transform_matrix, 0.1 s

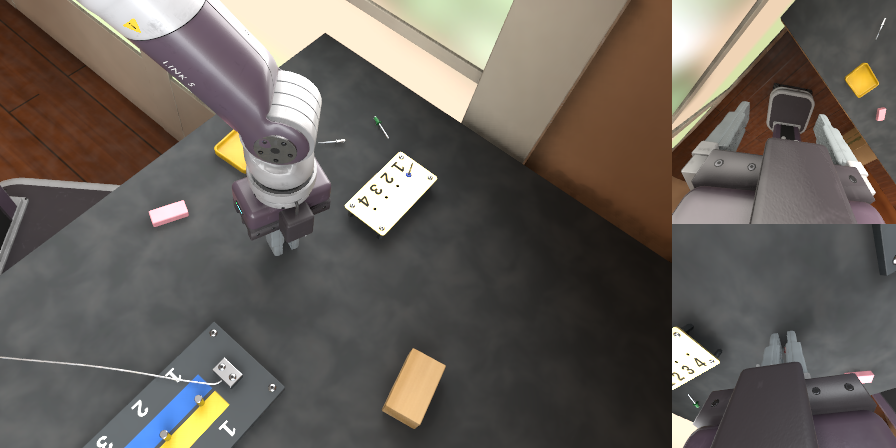R 555 -220 812, 0 0 -100, -86 -50 0, 11. L 456 128 991, 0 0 -100, 0 -100 0, 94. Camera 588 -531 1405, 5 49 -87, 100 4 8
right matrix: 0.505 -0.863 -0.003 0.555 -0.863 -0.505 -0.001 -0.220 -0.001 0.004 -1.000 0.812; gripper: 0.011
left matrix: 1.000 0.000 -0.002 0.456 0.000 -1.000 0.001 0.128 -0.002 -0.001 -1.000 0.991; gripper: 0.094

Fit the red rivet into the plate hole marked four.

right matrix: 0.561 -0.828 -0.012 0.555 -0.828 -0.561 -0.017 -0.219 0.007 0.020 -1.000 0.819
left matrix: 1.000 0.000 -0.001 0.456 0.000 -1.000 0.001 0.128 -0.001 -0.001 -1.000 0.991
